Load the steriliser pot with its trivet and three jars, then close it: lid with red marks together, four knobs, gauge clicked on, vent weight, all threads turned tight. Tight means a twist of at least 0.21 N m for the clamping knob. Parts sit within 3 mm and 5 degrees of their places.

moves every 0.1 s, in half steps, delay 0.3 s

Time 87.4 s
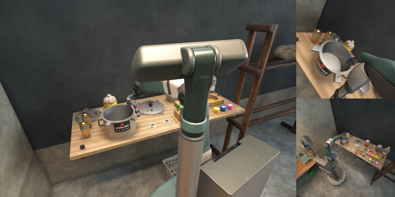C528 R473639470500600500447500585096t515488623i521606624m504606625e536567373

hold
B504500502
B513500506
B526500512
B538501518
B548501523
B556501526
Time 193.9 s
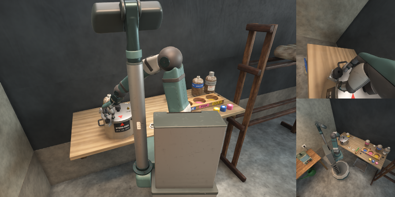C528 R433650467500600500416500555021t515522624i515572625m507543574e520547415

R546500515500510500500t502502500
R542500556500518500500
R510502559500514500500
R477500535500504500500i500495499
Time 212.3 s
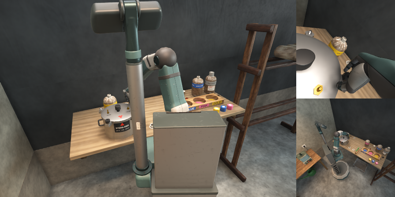C528 R462649517500600500448500586022t515521624i516574625m506543574e518551430

R444500499500488500500i500499500
R443500465500484500500
R476500452t506505500
R518502466500500500500t504505500
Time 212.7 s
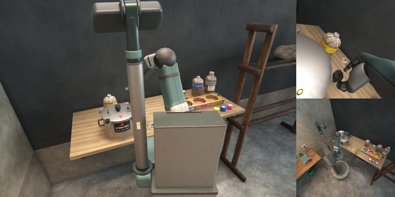C528 R463650524500600500452500588023t513520624i515572625m506543574e518552434

R557498504500510500500t501501500
R559498535500516500500
R526502547
R482500534500500500500i499496500
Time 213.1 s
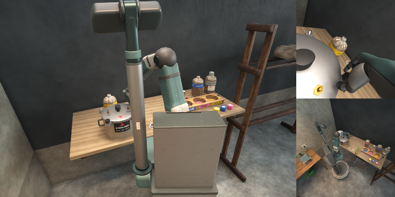C528 R462650517500600501448500585022t516522624i516574625m506543574e518551430

R444500499500490500500i500499500
R443500465500486500500
R476500452502490501500
R518502466500500500500t504506500
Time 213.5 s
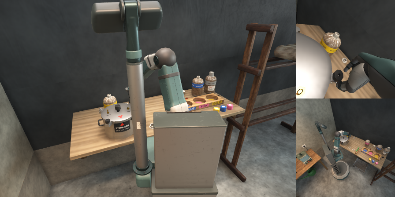C528 R463650524500600500452500588024t513519624i515572625m506543574e518552434

R557498504500512500500t501502500
R559498535500516500500
R526502547t499499500
R482500532500500500500i499496500
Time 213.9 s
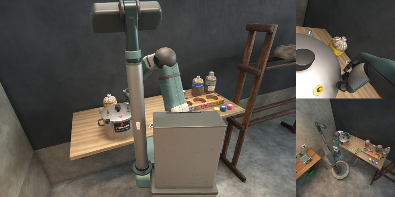C528 R462650517500600500448500586022t516522624i516574626m506543574e518551430

R445500497500490500500i499499500
R441500467500486500500
R476500454500490500500t505505500
R520502466500500500500t504506500
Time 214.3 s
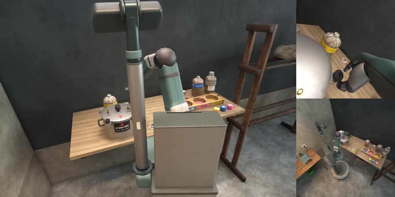C528 R463650524500600500452500588023t513520624i515572626m506543574e518552434

R558498502500510500500t501502500
R559498533500514500500
R526502547500510500500i500494499
R482500534500500500500
